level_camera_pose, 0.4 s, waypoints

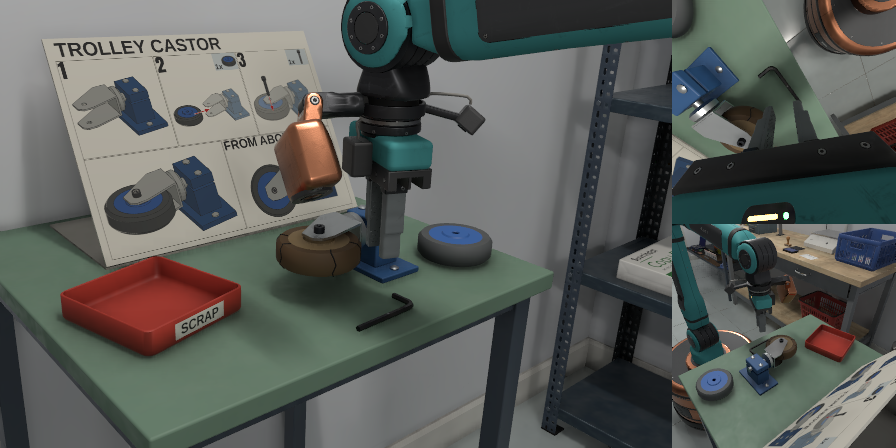R 61 276 716, 0 100 0, 34 0 -94, 26. Camera 1216, 1 34 94, 100 -4 0
R515569429500600500534500406026

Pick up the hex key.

R513580423500600499568499427026
